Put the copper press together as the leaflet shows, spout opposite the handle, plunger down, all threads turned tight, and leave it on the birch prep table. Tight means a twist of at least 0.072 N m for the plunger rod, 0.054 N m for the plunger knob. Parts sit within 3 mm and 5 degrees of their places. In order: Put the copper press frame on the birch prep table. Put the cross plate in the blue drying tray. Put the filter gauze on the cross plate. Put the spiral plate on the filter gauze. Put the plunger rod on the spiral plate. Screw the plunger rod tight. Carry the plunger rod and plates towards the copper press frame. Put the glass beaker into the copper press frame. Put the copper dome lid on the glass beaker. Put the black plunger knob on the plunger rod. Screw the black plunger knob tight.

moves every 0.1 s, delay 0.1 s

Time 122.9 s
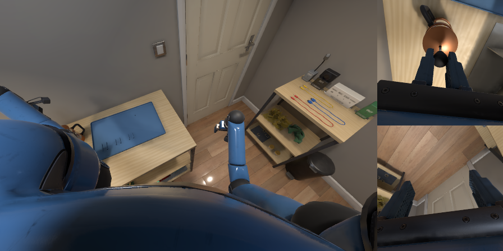C559 R555682348499598520400498507094e557651260 L315649332499600500553500415023e383609292

hold
hold
L501501500500500499500
L502503500
L501504500500500499500
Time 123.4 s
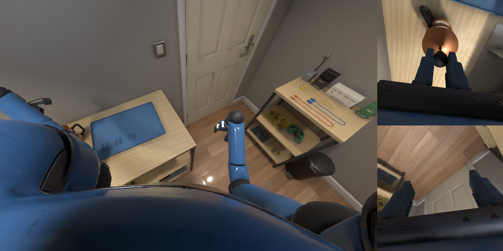C559 R555682348499598520400498507094e557651260 L315650332500600500553500415023e383609292

L501506500
L500507500
L500507500
hold
L500501500
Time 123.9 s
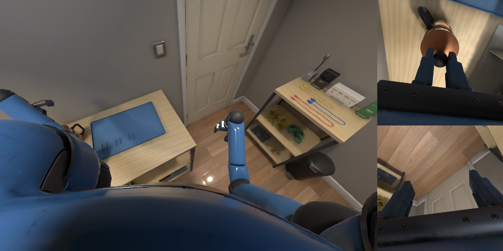C559 R555682348499598520400498507094e557651260 L315654332500600500553500415023e383609292

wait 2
L500502500
L500503500500504500500
L501504500500525500500
L501504500500547500500
L500504500500556499500
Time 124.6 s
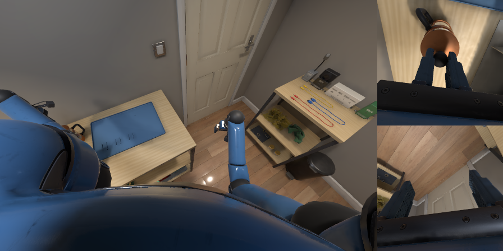C559 R555682348499598521400498507094e557651260 L315654332500600500529500404023e383609292

L500504500500558499500
L500504500500558500500
L500504500500558500500
L500504500500559500500
L500504500500559500500
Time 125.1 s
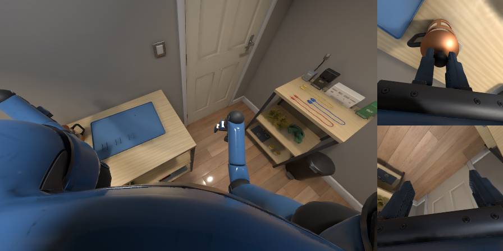C559 R555683348499598521400498507094e557651260 L315654332500600500428500430023e383609292

L500504500500558499500
L500504500500558499500
L500504500500559500500
L500504500500559500500
L500504500500558499500
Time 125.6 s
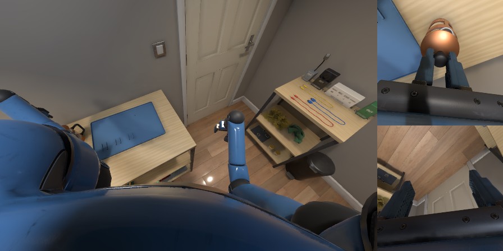C559 R555682348499598521400498507094e557651260 L315654332500600500406500533023e383609292

L500504500500558499500
L500504500501559499500
L500504500501559499500
L500504500500558500500
L500504500500554500500
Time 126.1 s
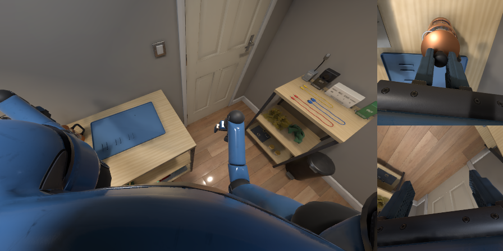C559 R555682348499598521400498507094e557651260 L315654332501600500487500599023e383609292

L500504500500534500500
L499504500500512500500
hold
hold
L500504500500500500512
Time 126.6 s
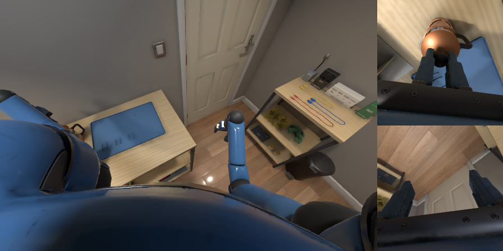C559 R555682348499598521400498507094e556651260 L315654332500600500528500596023e382609293

hold
hold
hold
hold
hold
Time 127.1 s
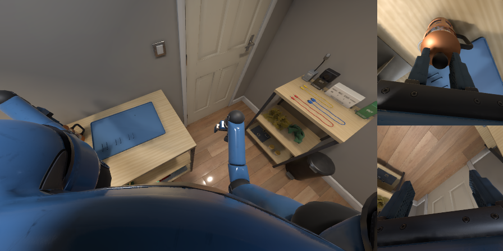C559 R555682348499598520400498507094e557651260 L315655331500600500528500596035e383609292

L500498500500496500500
L501497500500475500500
L501496500500454500500
L500497500500444500500
L500499500500442500500
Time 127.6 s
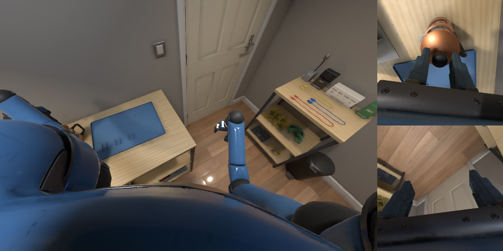C559 R555682348499598520400498507094e557651260 L315654332501600500470500595035e383609292

L500500500500442500500
L500500499499442500500
L500499499499442500500
L501499500500442500500
L500500500500441500500
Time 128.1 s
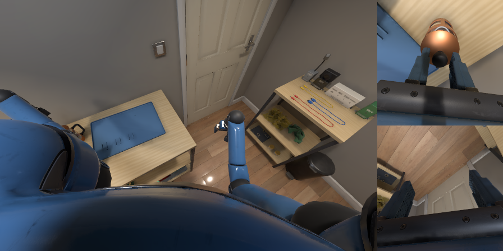C559 R555682348499598520400498507094e557651260 L315654332500600500401500515035e383609292

L500500500500442500500
L500499500500442500500
L500500500500442500500
L500500500499442500500
L500500500499442500500
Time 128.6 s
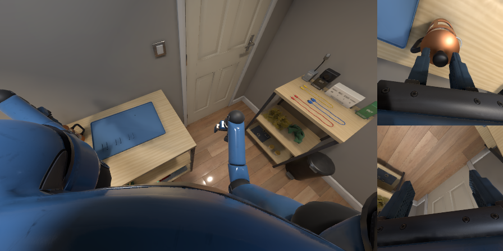C559 R555682348499598520400498507094e557651260 L315654332500600500443500418035e383609292

L500499500500442500500
L500499499500442500500
L501500499500441500500
L501500500500441500500
L500500500500442500500
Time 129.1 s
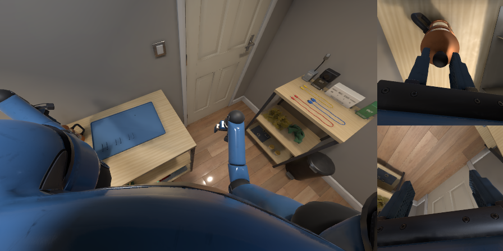C559 R555682348499598520400498507094e557651260 L315654332501600500549499413035e383609292

L500500500500442500500
L500500500500442500500
L500499500499442500500
L500499499499442500500
L500500500500442501500
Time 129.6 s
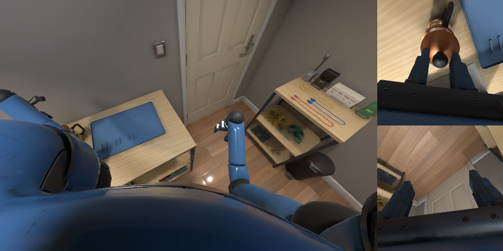C559 R555682348499598520400498507094e557651260 L315654332501600500600499505035e383609292

L500500500500442501500
L500499500500446500465
L500499500500466500500
L500500499500488500500
hold
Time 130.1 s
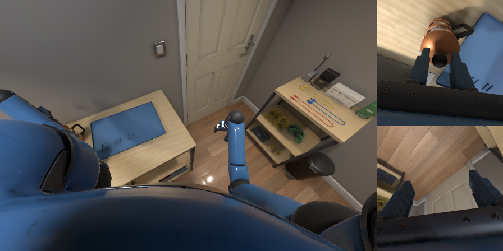C559 R555682348499598520400498507094e557651260 L315654332500600500570500572026e383609292

hold
hold
L501500500500504500500
L501502500500525500500
L500504500500547500500
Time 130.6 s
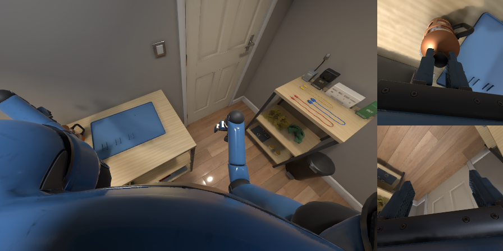C559 R555682348499598520400498507094e557651260 L315654332500600500580500559023e383609292

L500505500500556500500
L500505500500558500500
L500505500500559499500
L500505500500559499500
L500505500500559500500
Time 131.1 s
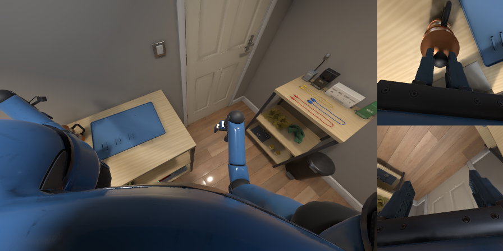C559 R555683348499598521400498507094e557651260 L315654332500600500590500456023e383609292

L500505500500559500500
L500505500500559499500
L500505500500559499500
L500505500500559499500
L500505500500558500500
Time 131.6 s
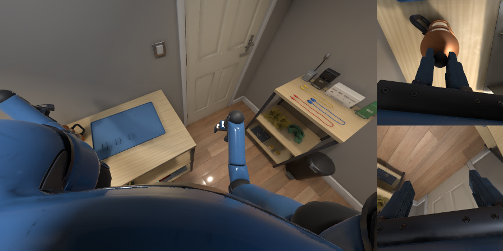C559 R555683348499598521400498507094e557651260 L315654332500600500500500400023e383609293

L500505500500558500500
L500505500500559499500
L500505500500559499500
L500505500500559499500
L500505500500559499500
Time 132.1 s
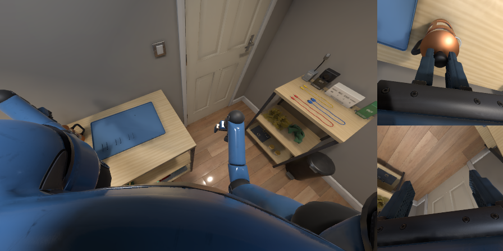C559 R555682348499598521400498507094e557651260 L315654332500600500410500456023e383609293

L500505500500558499500
L500505500500559499500
L500505500500559499500
L500505500500559499500
L500505500500559499500
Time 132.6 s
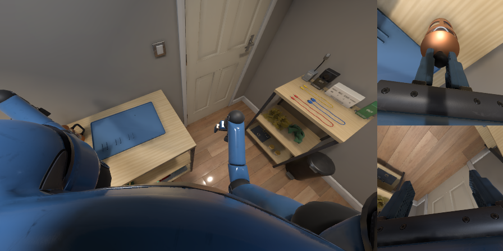C559 R555682348499598521400498507094e556651260 L315654332500600500421500561023e383609292

L501505500500558499500
L501505500500559499500
L500505500500559499500
L500505500500554499500
L500505500500534500500
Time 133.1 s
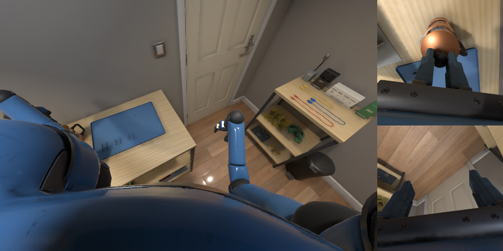C559 R555682348499598521400498507094e556651260 L315654332500600500517500598023e382609292

L500505500500512500500
hold
hold
L500505500500500500512
hold
hold
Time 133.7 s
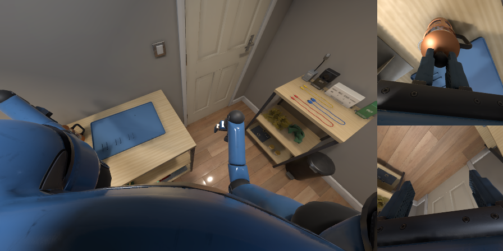C559 R555682348499598521400498507094e556651260 L315654332500600500528500596023e383609292

hold
L500500500500500500500
hold
L501498500500487500500
L500496500500463500500
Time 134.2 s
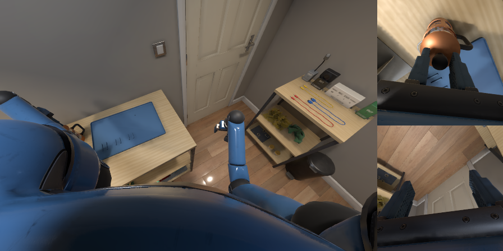C559 R555682348499598520400498507094e557651260 L315656332500600500525500597035e383610292

L500495500500447500500
L499497500499443500500
L500500500499442500500
L500500500500442500500
L500500499500442500500
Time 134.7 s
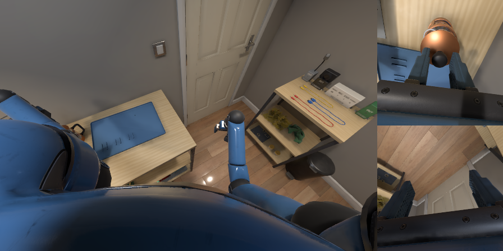C559 R555682348499598520400498507094e557651260 L315654332500600500431500573035e383609292

L500499499500442500500
L501499500500441500500
L501500500500441500500
L500500500499442500500
L500500500499442500500
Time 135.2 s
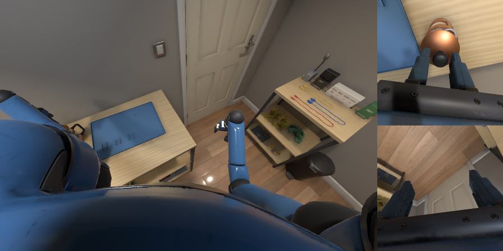C559 R555682348499598520400498507094e557651260 L315654332500600500404500470035e383609292

L500500500500442500500
L500500499500442500500
L500499499500442500500
L500499500500442500500
L500500500500442500500
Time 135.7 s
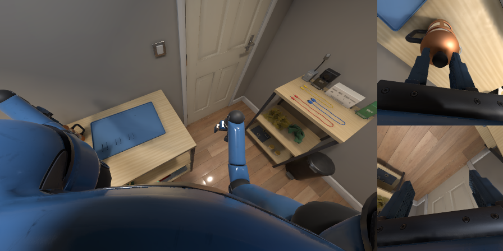C559 R555682348499598520400498507094e557651260 L315654332501600500484500401035e383609292

L500500500500442500500
L500500500500442500500
L500500500500441500500
L500499500500442500500
L500499500499442500500
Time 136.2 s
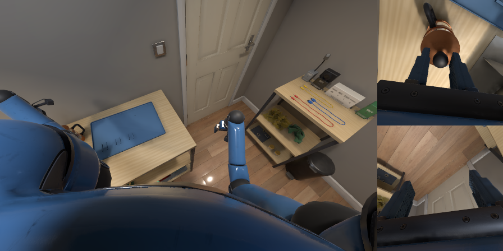C559 R555682348499598520400498507094e557651260 L315654332501600500582499442035e383609292

L500500500499442500500
L501500500500442500500
L501500499500442500500
L500500499499442500500
L500499500499455501465
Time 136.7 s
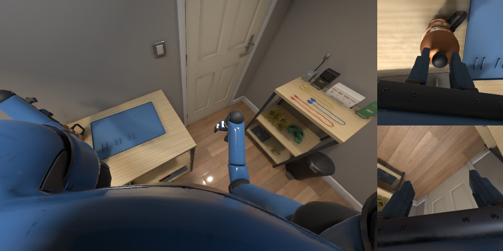C559 R555682348499598520400498507094e557651260 L315654332501600500588499548035e383609292

L500499500500478501500
hold
hold
hold
hold
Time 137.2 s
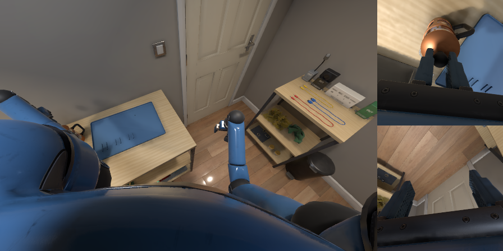C559 R555682348499598520400498507094e557651260 L315654332500600500570500572024e383609292

L500501500500514500500
L500503500500537500500
L500505500500553500500
L500505500500558499500
L500505500500558499500
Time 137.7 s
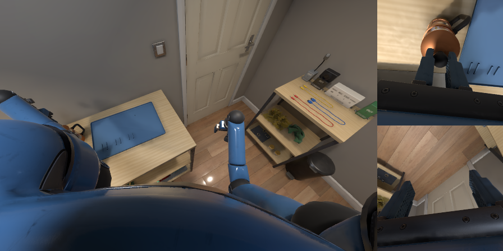C559 R555683348499598521400498507094e556651260 L315654332500600500598500521023e382609293

L500505500500558499500
L500505500500559499500
L500505500500559499500
L500505500500559499500
L500505500500559499500
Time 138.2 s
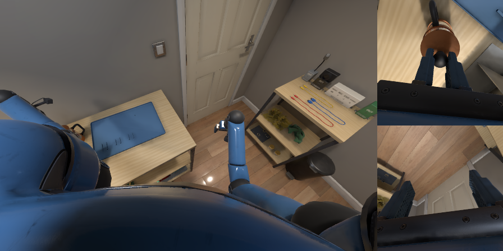C559 R555683348499598521400498507094e556651260 L315654332500600500562500422023e383609293

L500505500500559499500
L500505500500559499500
L500505500500559499500
L500505500500558499500
L500505500500558499500
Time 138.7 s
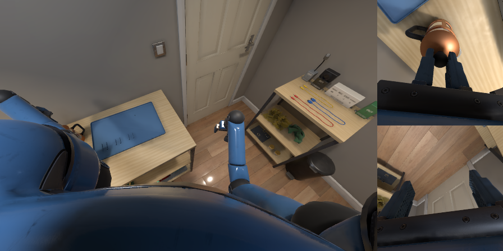C559 R555683348499598521400498507094e556651260 L315654332500600500457500410023e382609293

L500505500500559500500
L501505500500559500500
L500505500500559499500
L500505500500559499500
L500505500500559499500
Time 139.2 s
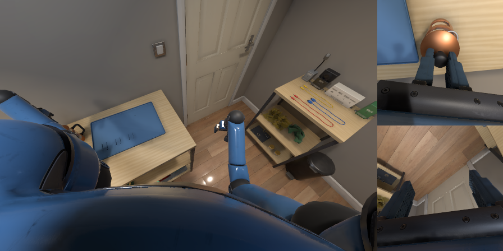C559 R555682348499598521400498507094e556651260 L315654332500600500400500499023e383609292

L500505500500558499500
L500505500500558499500
L500505500500559500500
L501505500500559500500
L500505500500559499500
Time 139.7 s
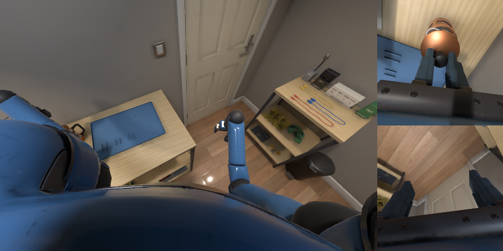C559 R555682348499598521400498507094e556651260 L315654332500600500455500589023e383609292

L500505500500559499500
L500505500500545499500
L500505500500521500500
L500505500500506500500
hold
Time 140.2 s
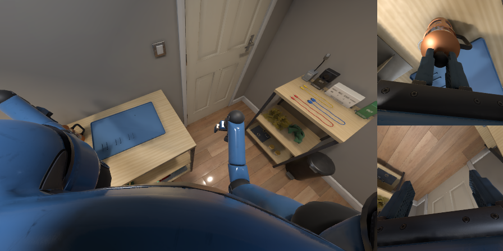C559 R555682348499598521400498507094e556651260 L315654332500600500528500596023e383609292

hold
L500505500500500499512
hold
hold
hold
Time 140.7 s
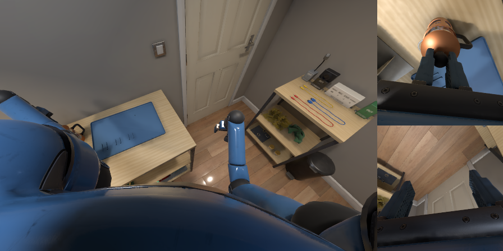C559 R555682348499598520400498507094e557651260 L315656332501600500528500596035e383609292

hold
hold
L501497499500486501500
L500495499500463501500
L500496500500447500500
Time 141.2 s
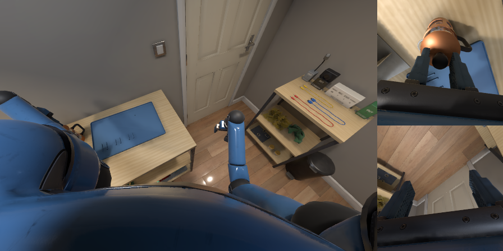C559 R555682348499598520400498507094e557651260 L315655332500600500502500600035e383610292

L500498500500442499500
L500500500499442500500
L500500500499442500500
L500500500500442500500
L500499500500442500500
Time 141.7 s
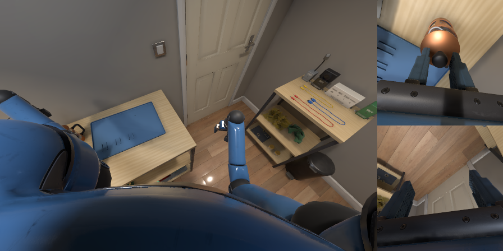C559 R555682348499598520400498507094e557651260 L315655332500600500411500546035e383609292

L501500500500442500500
L500500500500442500500
L500500500499442500500
L500499500499441500500
L500500500500442500500
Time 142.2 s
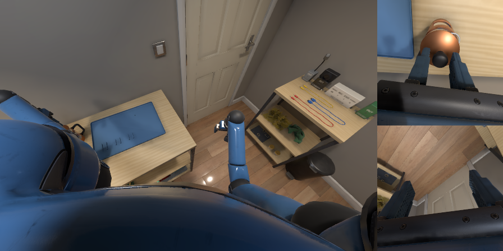C559 R555682348499598520400498507094e557651260 L315655332501600499419500441035e383609292

L500500499500442500500
L500500499500442500500
L500499500500442500500
L500499500500442500500
L500500500500441500500
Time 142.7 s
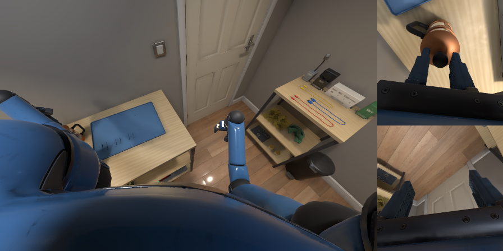C559 R555682348499598520400498507094e557651260 L315655332501600500517500402035e383609292

L500500500500442500500
L501500500499442500500
L500499500499442500500
L500499500500442500500
L500500499500442501500
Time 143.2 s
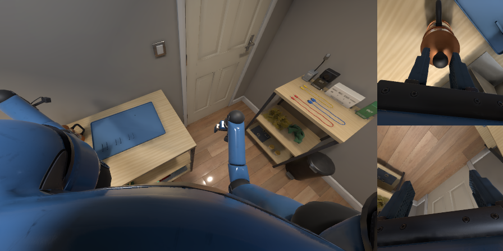C559 R555682348499598520400498507094e557651260 L315654332501600500596499472035e383609292

L500500499500442500500
L500500500500442500500
L500500500499442500500
L501500500499455500465
L500499500500478500500
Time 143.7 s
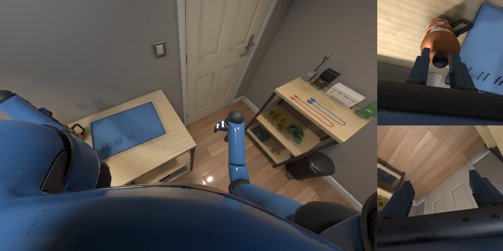C559 R555682348499598520400498507094e557651260 L315655332501600500573500568035e383609292

hold
hold
hold
hold
L500501500500514500500
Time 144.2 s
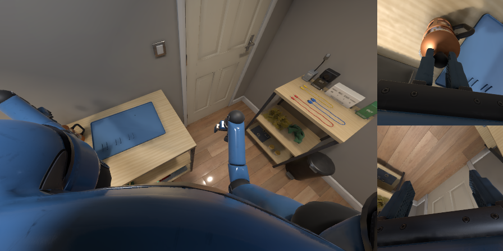C559 R555682348499598520400498507094e557651260 L315655332501600500569499572023e383609292

L500503500500537500500
L501504500500553500500
L501504500501558500500
L500504500501559500500
L500505500500558500500
